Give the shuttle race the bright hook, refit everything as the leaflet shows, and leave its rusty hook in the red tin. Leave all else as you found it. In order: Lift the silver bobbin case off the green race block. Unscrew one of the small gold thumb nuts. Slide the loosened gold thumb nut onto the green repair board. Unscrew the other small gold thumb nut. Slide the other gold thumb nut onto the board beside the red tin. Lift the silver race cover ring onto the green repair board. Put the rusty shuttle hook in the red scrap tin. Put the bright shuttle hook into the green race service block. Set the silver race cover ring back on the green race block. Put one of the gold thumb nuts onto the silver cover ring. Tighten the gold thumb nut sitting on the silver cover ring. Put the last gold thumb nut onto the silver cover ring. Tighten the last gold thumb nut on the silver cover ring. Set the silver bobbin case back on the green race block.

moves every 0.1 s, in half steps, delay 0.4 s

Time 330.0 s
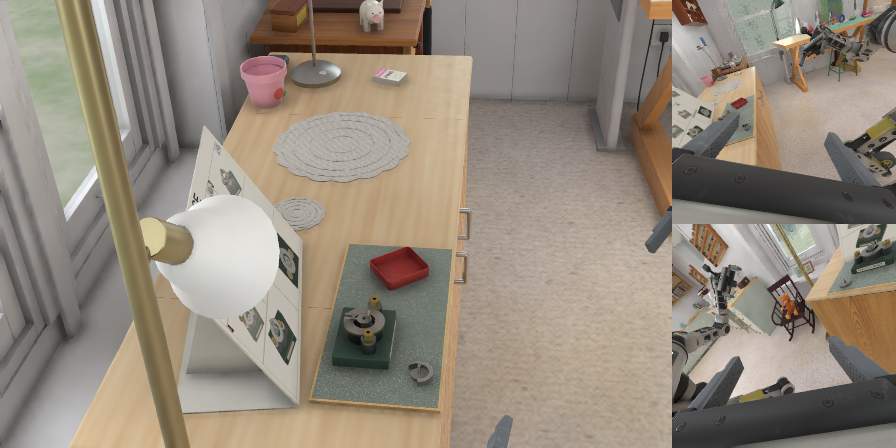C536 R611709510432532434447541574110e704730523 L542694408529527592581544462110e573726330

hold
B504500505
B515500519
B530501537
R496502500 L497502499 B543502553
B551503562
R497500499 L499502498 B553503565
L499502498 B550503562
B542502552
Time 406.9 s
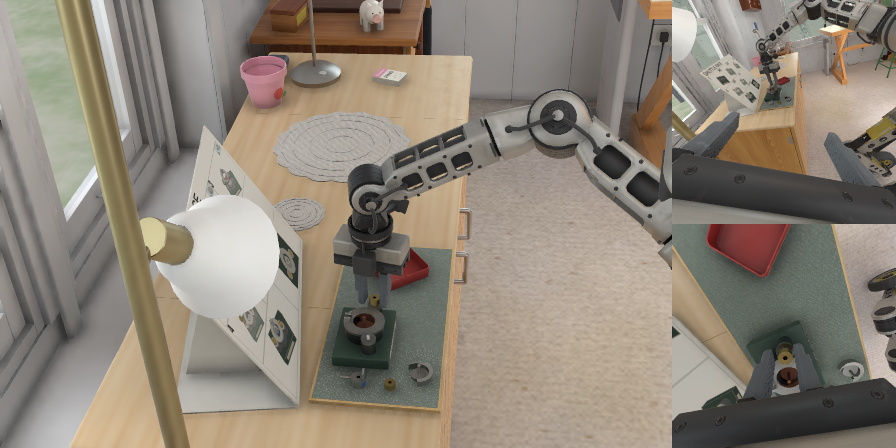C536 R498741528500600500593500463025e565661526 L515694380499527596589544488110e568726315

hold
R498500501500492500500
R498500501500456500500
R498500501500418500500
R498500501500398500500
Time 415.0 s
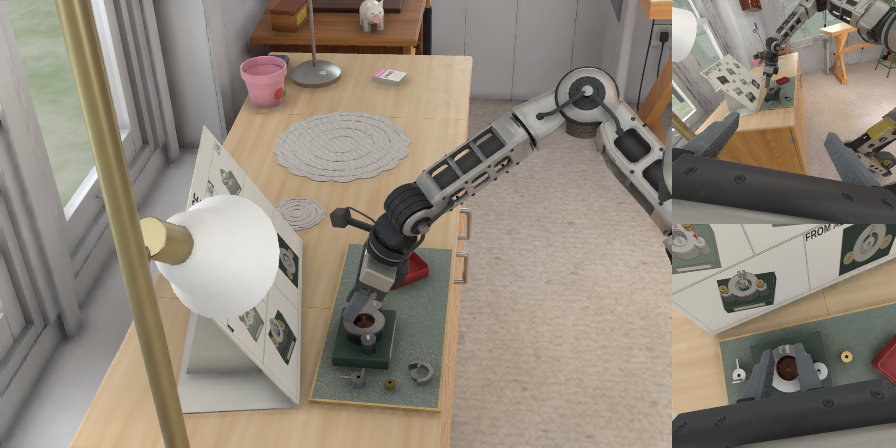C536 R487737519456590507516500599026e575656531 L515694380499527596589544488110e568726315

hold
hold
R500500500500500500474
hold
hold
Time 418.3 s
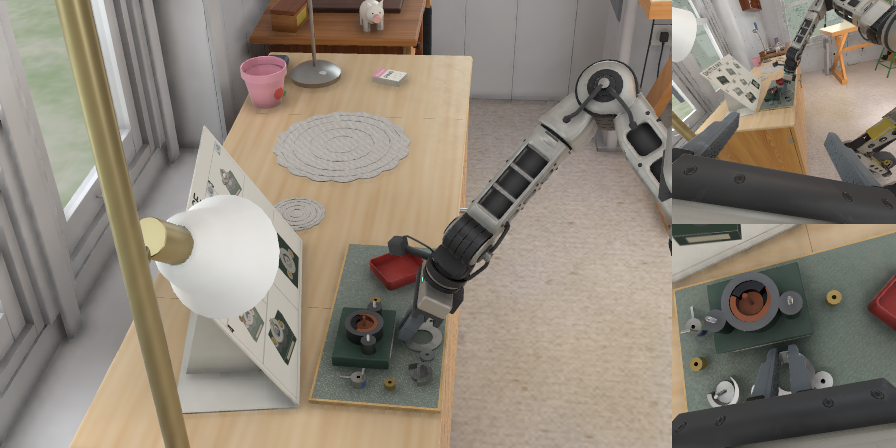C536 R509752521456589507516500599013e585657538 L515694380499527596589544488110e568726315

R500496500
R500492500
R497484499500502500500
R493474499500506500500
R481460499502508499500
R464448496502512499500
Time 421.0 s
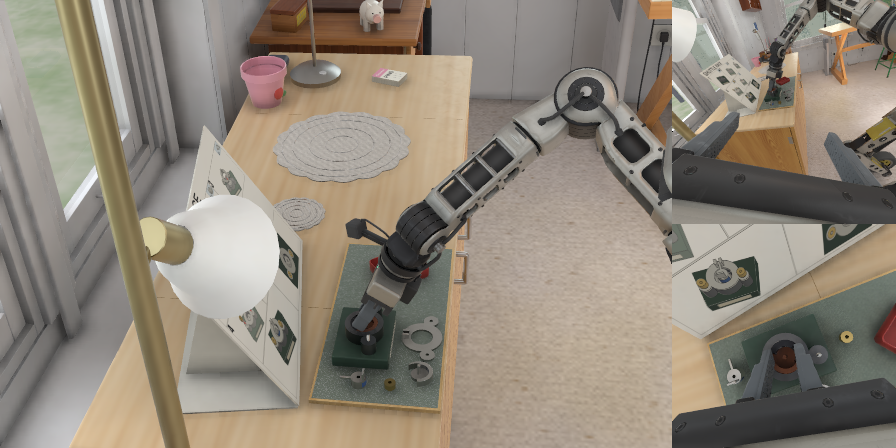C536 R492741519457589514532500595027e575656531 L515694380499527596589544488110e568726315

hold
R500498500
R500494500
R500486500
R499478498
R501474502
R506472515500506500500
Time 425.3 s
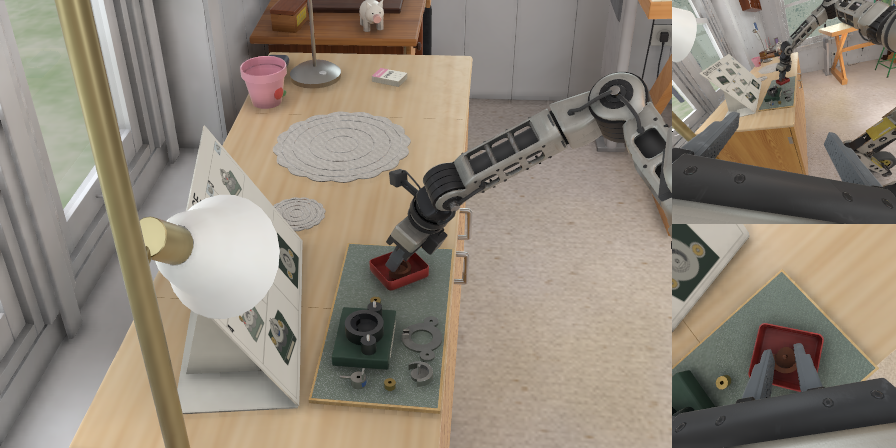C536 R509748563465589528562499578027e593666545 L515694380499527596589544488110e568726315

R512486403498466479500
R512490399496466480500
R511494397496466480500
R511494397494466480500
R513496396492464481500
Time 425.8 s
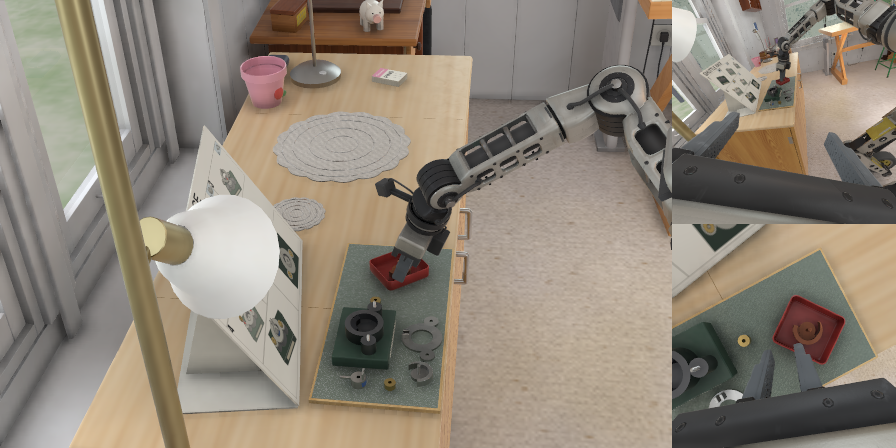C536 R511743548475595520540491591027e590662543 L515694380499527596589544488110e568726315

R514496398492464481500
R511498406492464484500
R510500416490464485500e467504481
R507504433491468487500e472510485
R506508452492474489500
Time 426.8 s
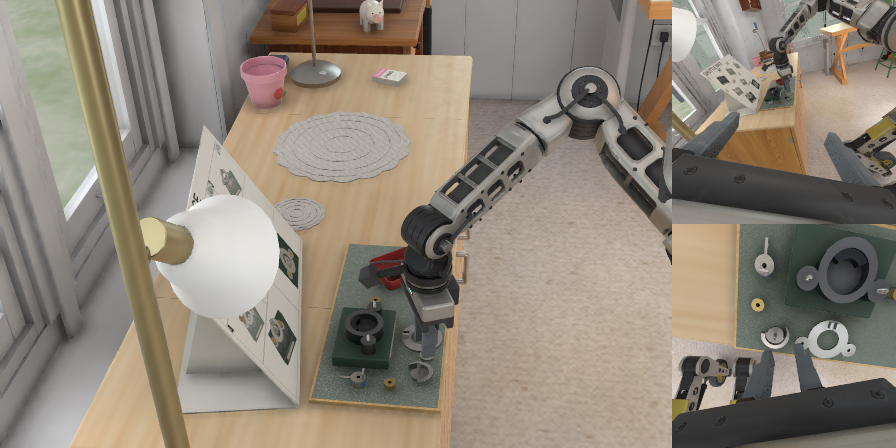C536 R516742500499600501476499597027e574656531 L515694380499527596589544488110e568726315

R496506500
R486516499
R483524498
R490526498
R493524499
R497524499
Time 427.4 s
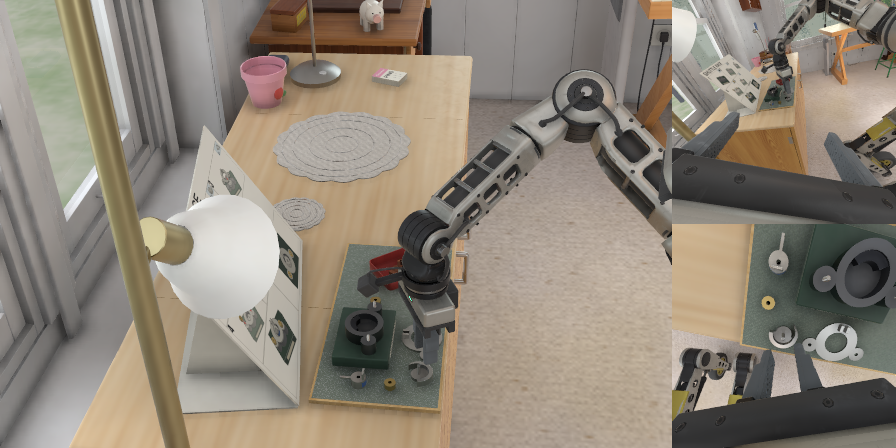C536 R516743499500600500473500596027e573657530 L515694380499527596589544488110e568726315

R500520500
R501514502
R500508500
R500504500
hold
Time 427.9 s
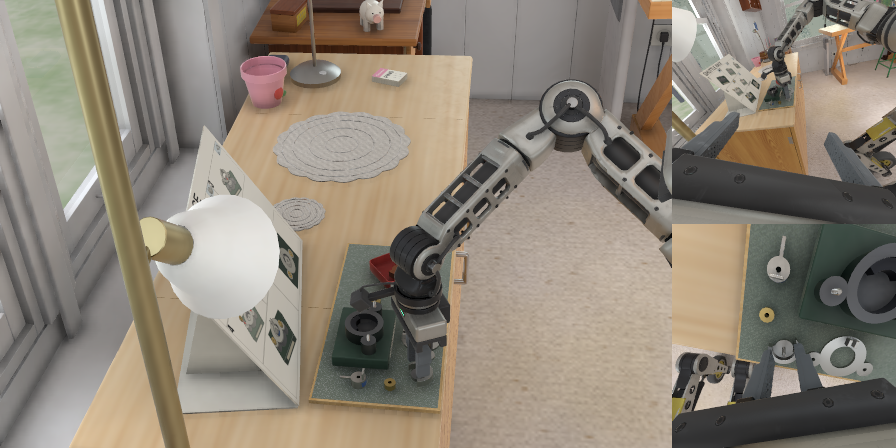C536 R513749498501600500473500596027e569659528 L515694380499527596589544488110e568726315

hold
R500500500500500500473
hold
hold
hold
R500496500
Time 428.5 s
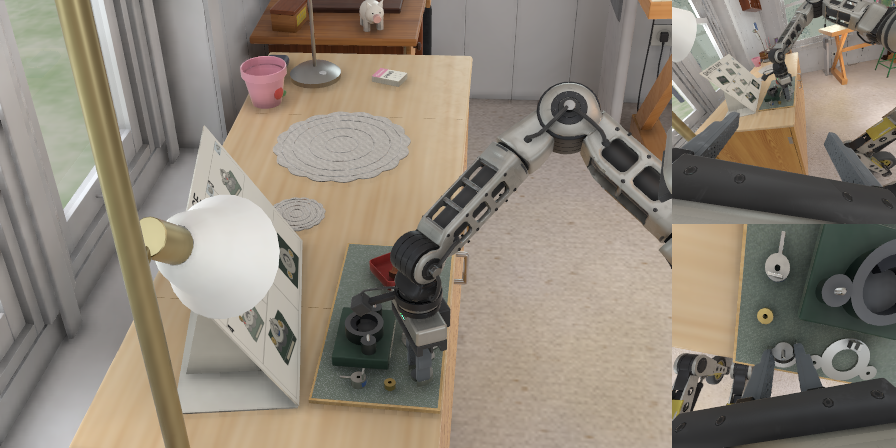C536 R513751498500600500473500596027e568660528 L515694380499527596589544488110e568726315

R500492500
R498482501501504502500
R496472502500510504500
R488460511500518504500
R473450526500524504500
R455448544500528504500
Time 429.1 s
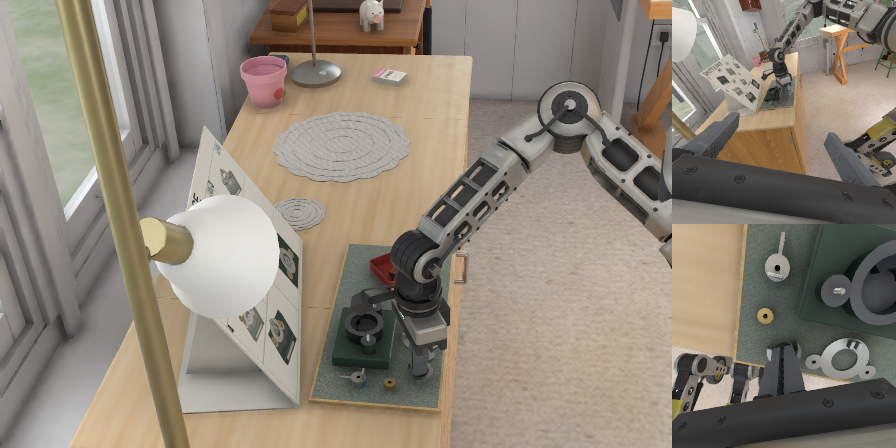C536 R513750498500600500473500596003e569660528 L515694380499527596589544488110e568726315

R441454559499528507500
R436470563499528507500
R441486559499528507500
R452498546501526506500
R465504532501522506500
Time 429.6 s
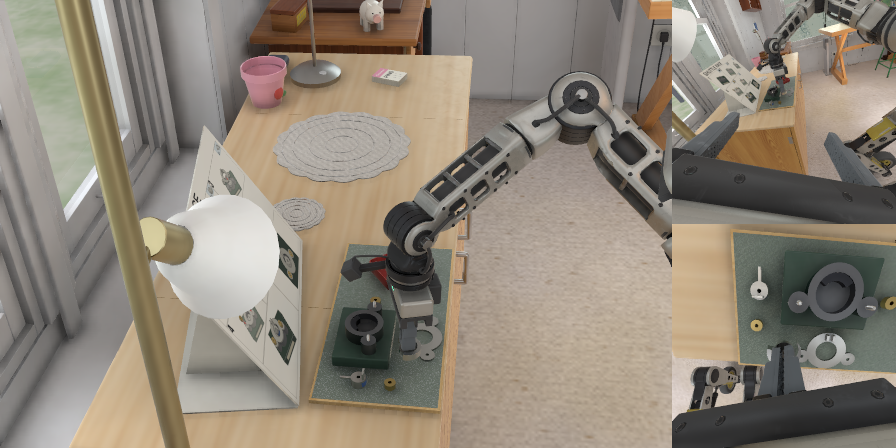C536 R508739504496600500490499599003e571656528 L515694380499527596589544488110e568726315

R481510519500514504500
R491512509
R499510503
hold
hold
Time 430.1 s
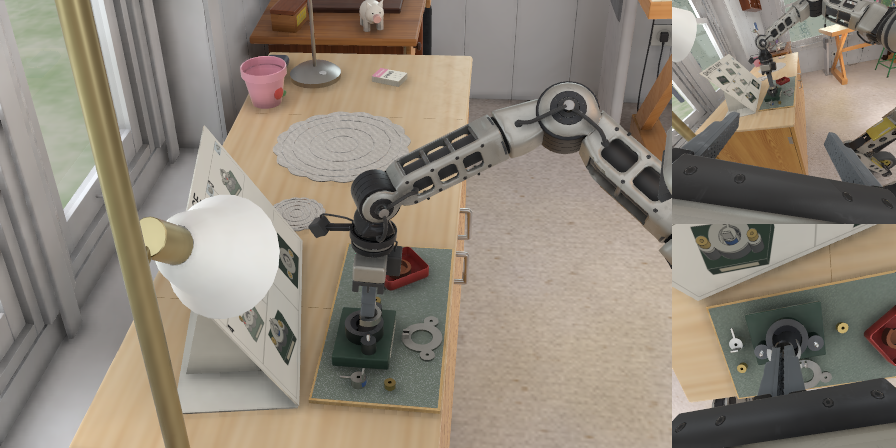C536 R494736517491600501514500599003e567659527 L515694380499527596589544488110e568726315

hold
R499500498
R499504498500502500500
R501508497
R502508499e501508506
R503506501
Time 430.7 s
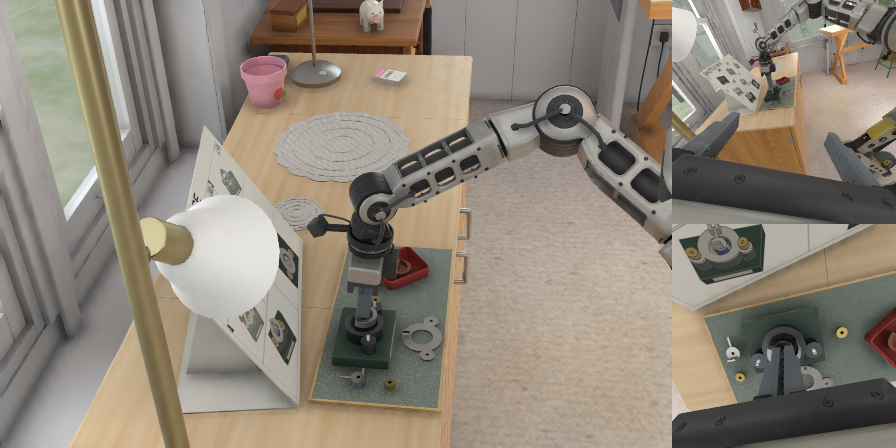C536 R493738518490600501516500599003e567660527 L515694380499527596589544488110e568726315

R503504501
R502504499501500497500
R500506500498500492500
R498508501498500488500
R498508501498500488500
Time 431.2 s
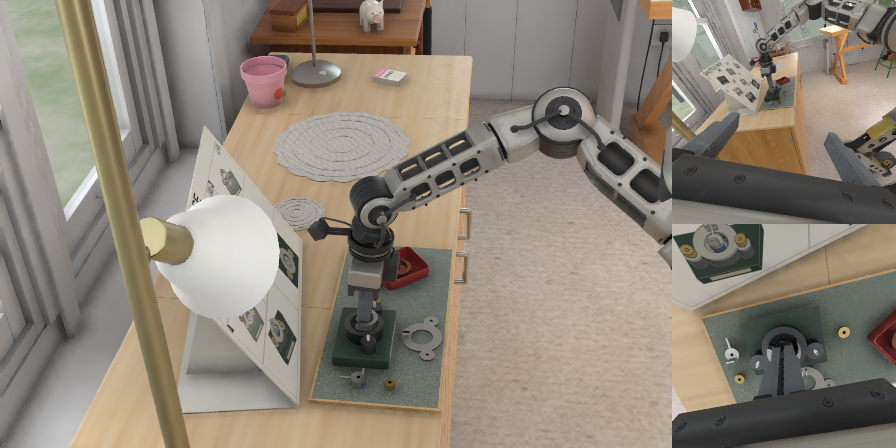C536 R494739518490600501517500599003e567661527 L515694380499527596589544488110e568726315

R499508498499500489500
R499508498
R498508501
hold
hold
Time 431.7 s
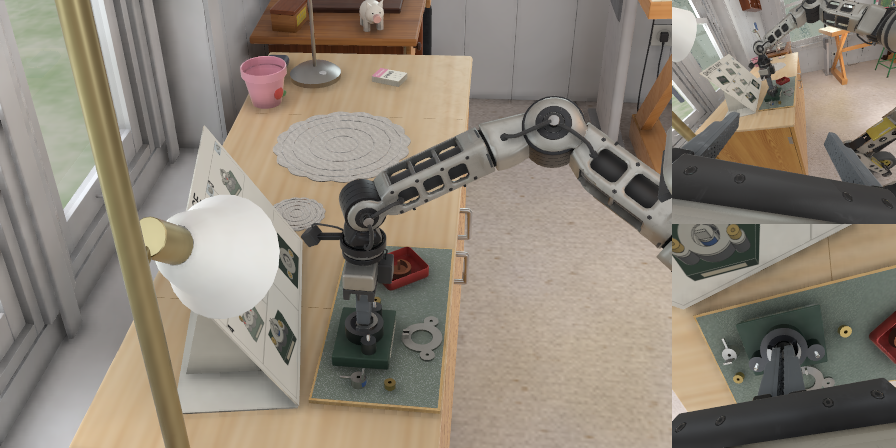C536 R493741518498600500517500599003e563664525 L515694380499527596589544488110e568726315

hold
R500500500500500500524
hold
hold
hold
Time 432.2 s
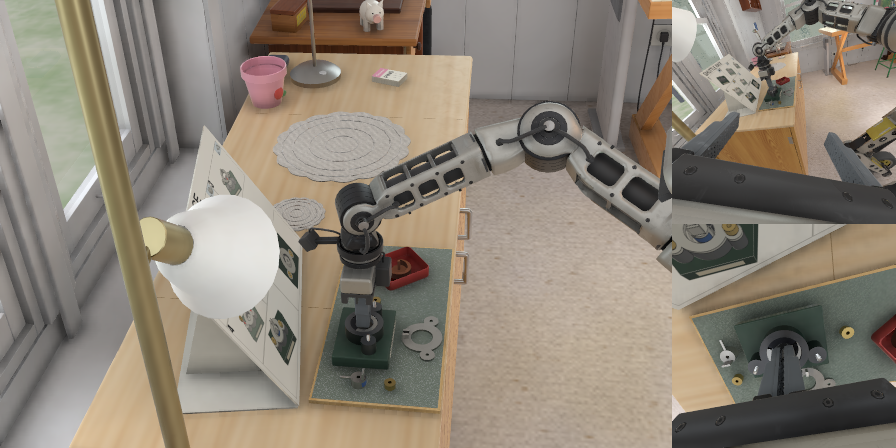C536 R493743518500600500517500599003e561665524 L515694380499527596589544488110e568726315

R500498500
R500492500
R504488500499500503500
R516486500501500511500
R534490505503500519500
R559494505505500527500
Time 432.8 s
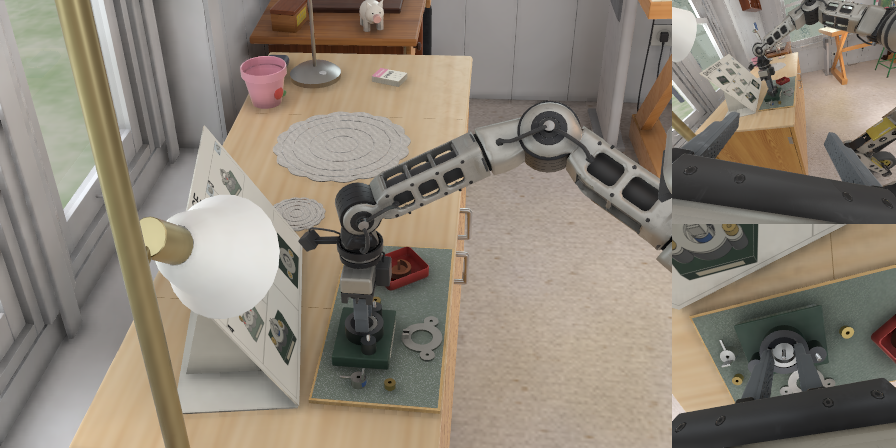C536 R493742518500600500517500599027e562665524 L515694380499527596589544488110e568726315

R577502504505500531500
R583508503506500533500e611486559
R577512500505500531500
R558516499503500528500
R538516498501500520500
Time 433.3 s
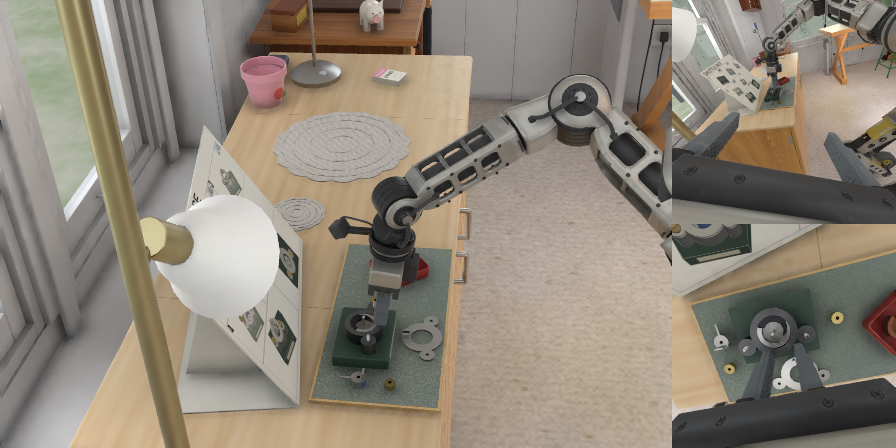C536 R502740519484599503517500599027e573659532 L515694380499527596589544488110e568726315

R517510498502500508500
R504504500501500502500
R500500500
hold
R496500500
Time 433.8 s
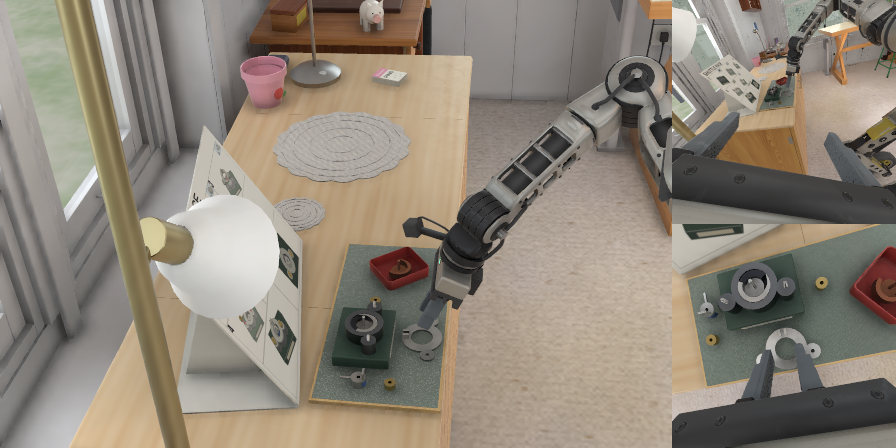C536 R518743519461592506517501598027e597659543 L515694380499527596589544488110e568726315

R483504502
R472510506
R464524508
R465534507
R475534504
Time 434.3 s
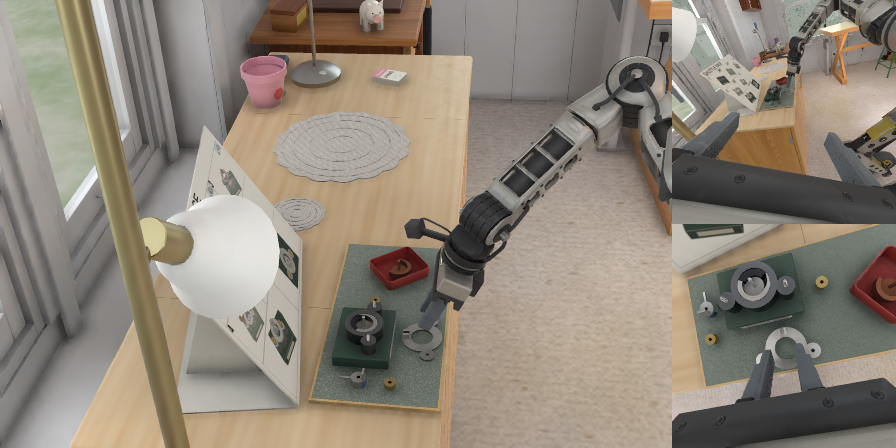C536 R517743519461592506517501599027e597659543 L515694380499527596589544488110e568726315

R488524502503500501500
R496514502
R500508500
hold
hold
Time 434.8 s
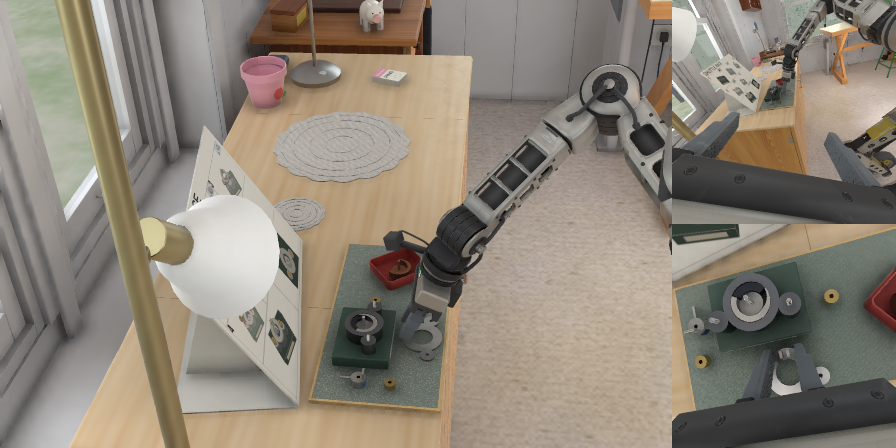C536 R509750521461592507517500598027e587660541 L515694380499527596589544488110e568726315

R500500500500500500473
hold
hold
hold
hold
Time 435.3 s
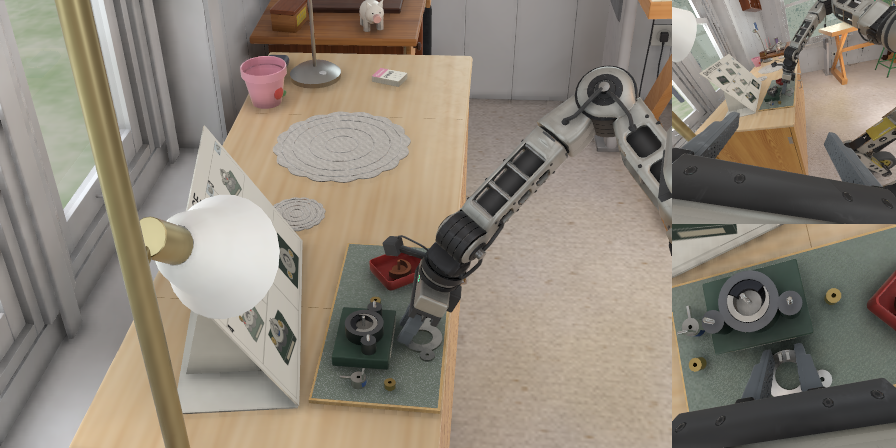C536 R509752521461592507517499599024e586661540 L515694380499527596589544488110e568726315

R500496500
R500490500
R498480501
R497470499
R486458499
R471446497500498500500
R451444497
R432448495
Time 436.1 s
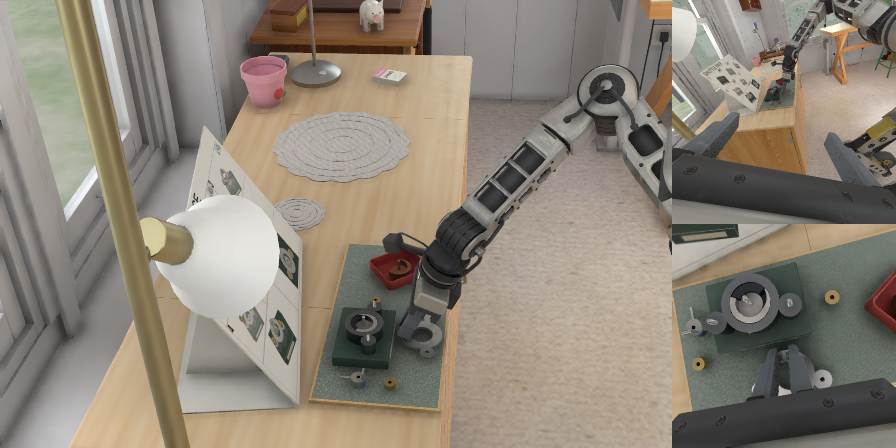C536 R509750521461592507517499599013e587660540 L515694380499527596589544488110e568726315

R425462495
R430478496
R444494498
R461504498
R479508500
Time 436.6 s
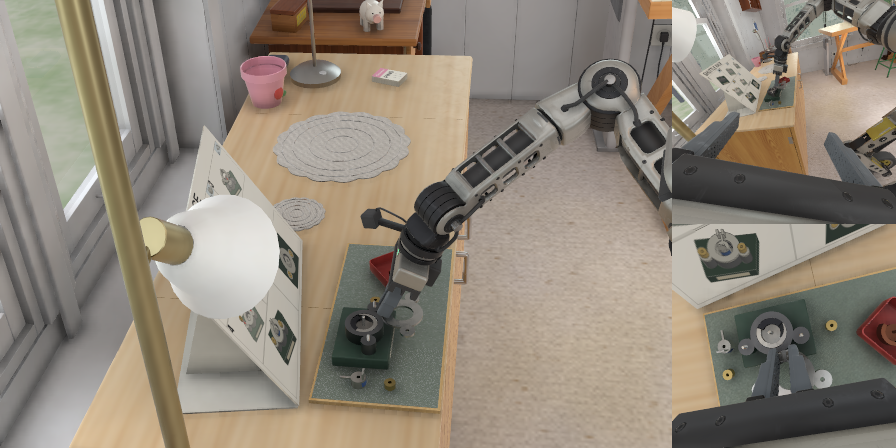C536 R499737520461592507516499599013e583657537 L515694380499527596589544488110e568726315

R493508499
R500506500
hold
hold
hold
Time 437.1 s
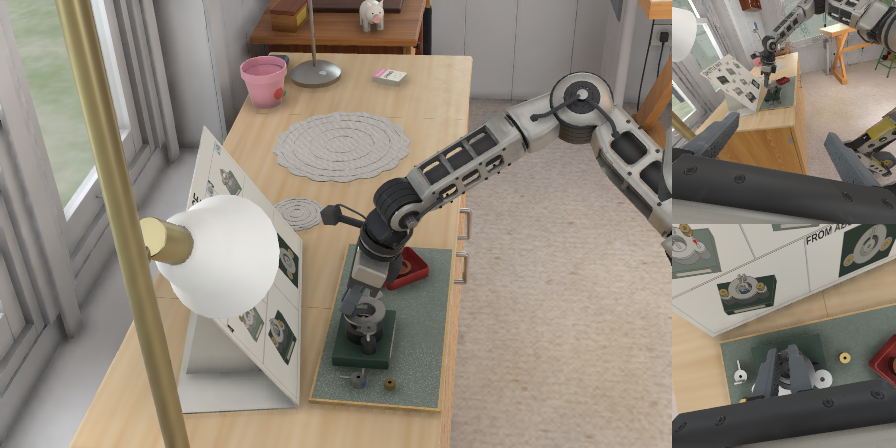C536 R486735519461592507517499599013e573658531 L515694380499527596589544488110e568726315

R500500500
R500504500
R500508500
R500508500
R500506500
R500506500
R500508500
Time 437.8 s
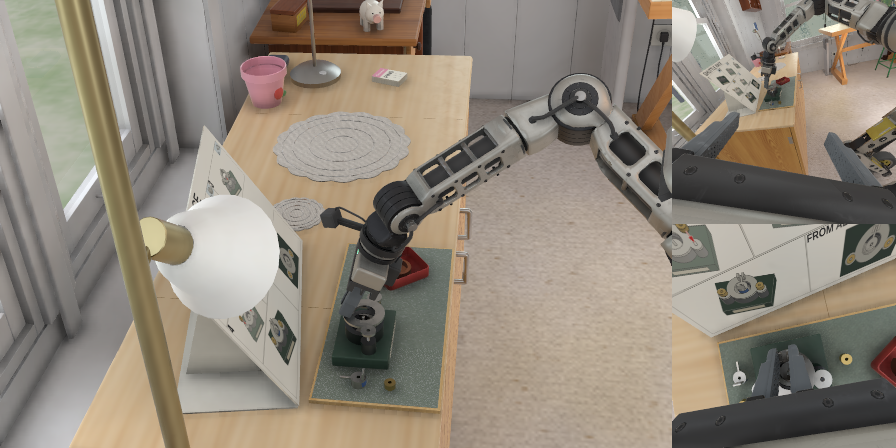C536 R486737520460592507516499599013e573658531 L515694380499527596589544488110e568726315

R500508500
R500508500
R500508500
R502508499
hold
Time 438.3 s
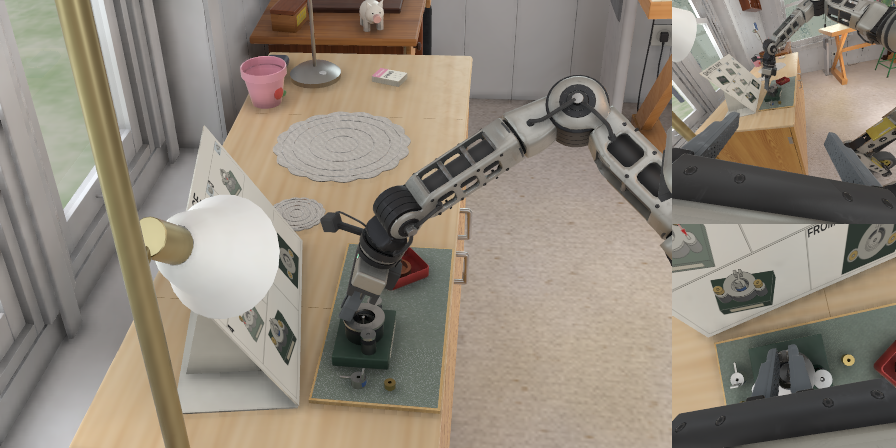C536 R486739520461592507517499599013e572659531 L515694380499527596589544488110e568726315

hold
hold
R500502500502500499514
hold
hold
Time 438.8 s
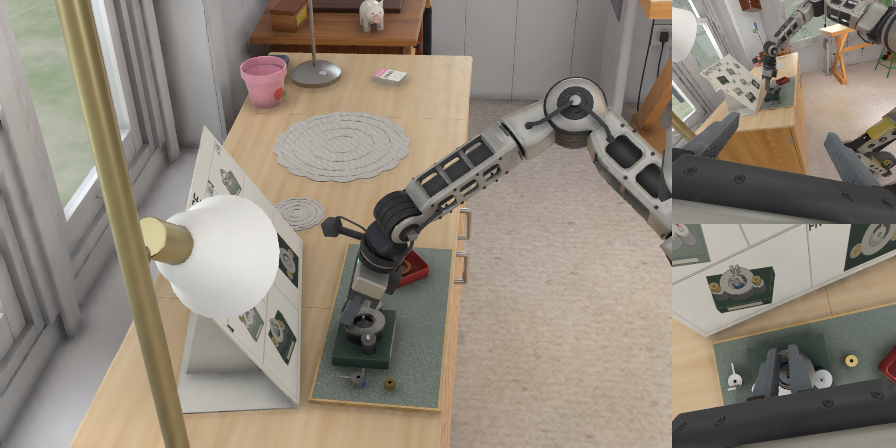C536 R486741519460592507516499599013e572660531 L515694380499527596589544488110e568726315

hold
R499500503
R499496503
R500488500501492497500
R503474501510468490500
R507464510520444482500e507512512
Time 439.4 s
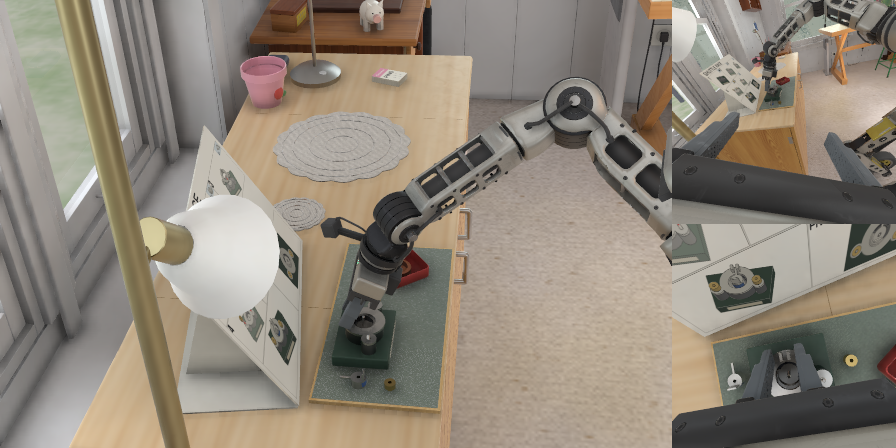C536 R486741519461592508516499599027e571659530 L515694380499527596589544488110e568726315

R516456530524422476500e510518519
R527458551523410472500e513518520
R537484569521402471500
R540516580517400473500
R536550572513396473500
